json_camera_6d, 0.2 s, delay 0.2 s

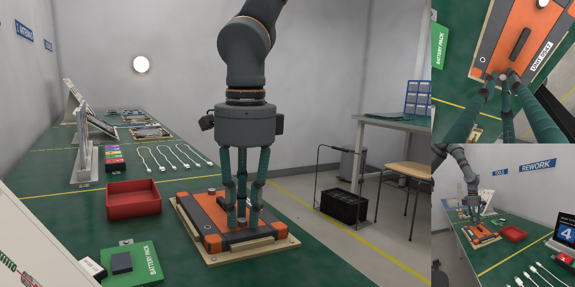R 47 130 531, 0 97 23, 2 -22 97, 27. Base. Camera 286, 0 -98 -22
{"arm": {"position": [0.047, 0.130, 0.531], "rotation": [-1.000, -0.007, 0.020, 0.022, -0.225, 0.974], "gripper": 0.027}, "base": [0.000, 0.000, 0.000]}

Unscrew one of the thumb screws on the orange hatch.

{"arm": {"position": [0.047, 0.130, 0.531], "rotation": [-1.000, -0.005, 0.012, 0.013, -0.225, 0.974], "gripper": 0.006}, "base": [0.000, 0.000, 0.000]}
